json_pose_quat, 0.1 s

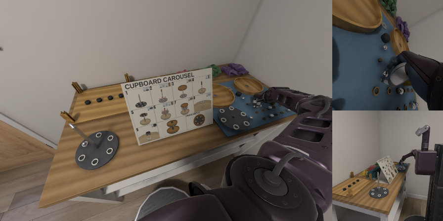R 302 -747 24, -14 -21 -97, 82 -57 0, 7, tips 13 24 104, 13 51 105, 6 36 59, -8 34 53, -18 33 48. Base. Head -26 49. Camera 120 -39 526, 59 -29 -75, -45 -90 0
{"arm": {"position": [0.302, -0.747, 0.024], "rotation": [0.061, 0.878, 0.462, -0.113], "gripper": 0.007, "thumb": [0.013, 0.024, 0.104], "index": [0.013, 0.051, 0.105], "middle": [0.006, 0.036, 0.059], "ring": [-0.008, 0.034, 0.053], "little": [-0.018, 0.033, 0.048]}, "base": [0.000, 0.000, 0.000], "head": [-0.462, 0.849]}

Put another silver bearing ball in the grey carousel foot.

{"arm": {"position": [0.302, -0.746, 0.027], "rotation": [0.061, 0.877, 0.464, -0.113], "gripper": 0.000, "thumb": [0.014, 0.035, 0.101], "index": [0.015, 0.040, 0.102], "middle": [0.006, 0.036, 0.057], "ring": [-0.008, 0.034, 0.051], "little": [-0.017, 0.033, 0.046]}}
